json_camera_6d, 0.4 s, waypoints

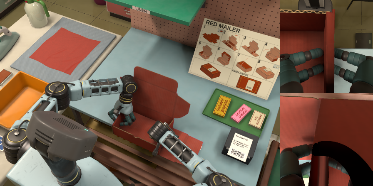R 117 208 1332, 20 26 94, -90 -32 28, 0, tips 19 -6 108, 19 9 108, -19 8 108, -19 -8 108. L -94 147 1378, -21 84 50, -88 -38 28, 11, tips 19 14 109, 19 -13 109, -19 -13 109, -19 13 109. Base. Camera 2011, -3 -61 -79
{"right": {"position": [0.117, 0.208, 1.332], "rotation": [-0.377, 0.910, -0.172, -0.904, -0.322, 0.281], "gripper": 0.000, "thumb": [0.019, -0.006, 0.108], "index": [0.019, 0.009, 0.108], "middle": [-0.019, 0.008, 0.108], "ring": [-0.019, -0.008, 0.108]}, "left": {"position": [-0.094, 0.147, 1.378], "rotation": [-0.424, 0.387, -0.819, -0.882, -0.382, 0.276], "gripper": 0.011, "thumb": [0.019, 0.014, 0.109], "index": [0.019, -0.013, 0.109], "middle": [-0.019, -0.013, 0.109], "ring": [-0.019, 0.013, 0.109]}, "base": [0.000, 0.000, 0.000]}

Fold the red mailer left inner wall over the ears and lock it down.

{"right": {"position": [0.119, 0.208, 1.335], "rotation": [-0.369, 0.913, -0.172, -0.908, -0.316, 0.274], "gripper": 0.000, "thumb": [0.019, -0.004, 0.107], "index": [0.019, 0.005, 0.106], "middle": [-0.019, 0.006, 0.107], "ring": [-0.019, -0.007, 0.108]}, "left": {"position": [-0.092, 0.145, 1.382], "rotation": [-0.424, 0.388, -0.819, -0.882, -0.381, 0.276], "gripper": 0.011, "thumb": [0.019, 0.013, 0.109], "index": [0.019, -0.013, 0.109], "middle": [-0.019, -0.014, 0.108], "ring": [-0.019, 0.013, 0.110]}, "base": [0.000, 0.000, 0.000]}
